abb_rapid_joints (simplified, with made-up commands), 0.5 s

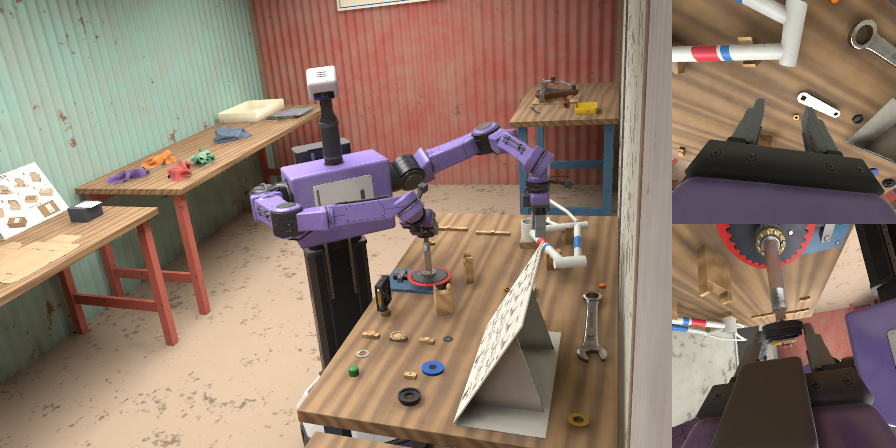R joints 96 2 88 83 -15 -80 131, 318 195 188, -60 47 -65, -62 -79 0, 54. L joints 156 72 24 92 -39 -108 -70, 471 490 171, 0 0 -100, 91 -40 0, 53. Torso joints 684. Base. Camera 2021 -485 933, -91 21 -35, 27 95 -13
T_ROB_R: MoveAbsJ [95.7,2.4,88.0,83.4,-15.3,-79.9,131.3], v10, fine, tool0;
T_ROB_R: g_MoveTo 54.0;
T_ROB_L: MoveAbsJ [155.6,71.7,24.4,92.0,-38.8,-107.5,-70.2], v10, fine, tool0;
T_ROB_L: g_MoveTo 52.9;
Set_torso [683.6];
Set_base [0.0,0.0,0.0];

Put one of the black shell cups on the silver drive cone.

T_ROB_R: MoveAbsJ [90.9,2.3,85.5,83.3,-19.8,-77.0,127.8], v80, fine, tool0;
T_ROB_R: g_MoveTo 44.0;
T_ROB_L: MoveAbsJ [155.5,71.8,24.4,92.0,-39.0,-107.3,-70.3], v10, fine, tool0;
Set_torso [685.0];
Set_base [0.1,0.0,0.0];
